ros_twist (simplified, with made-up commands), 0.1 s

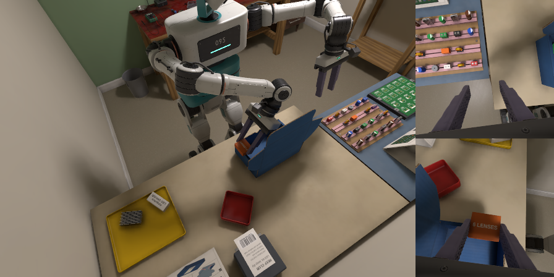R 494 -115 113, -1 -50 -86, -100 0 1, 58. L 484 309 172, 18 0 -98, 0 -100 0, 60. Base. Camera 868 -418 824, -55 22 -80, 50 86 -10

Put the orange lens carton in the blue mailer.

right_twist: {linear: {x: 0.016, y: 0.211, z: -0.033}, angular: {x: 0.00, y: 0.00, z: 0.00}}
right_gripper: {position: 0.044}
left_twist: {linear: {x: 0.000, y: 0.000, z: 0.000}, angular: {x: 0.00, y: 0.00, z: 0.00}}
left_gripper: {position: 0.060}
cmd_vel: {linear: {x: 0.000, y: 0.000}, angular: {z: 0.00}}
